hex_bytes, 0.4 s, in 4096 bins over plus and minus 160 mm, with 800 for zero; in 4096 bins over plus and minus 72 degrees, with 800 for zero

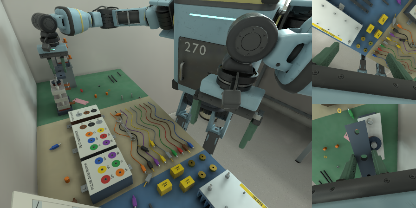R -453 326 734, 0 100 1, -86 0 -51, 36. L 157 261 283, 0 100 0, -78 0 63, 110. Base. Camera 529, 2 56 83, 100 -4 0

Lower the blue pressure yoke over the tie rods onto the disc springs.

84B926833800800800FFF800800800800800800000800800800
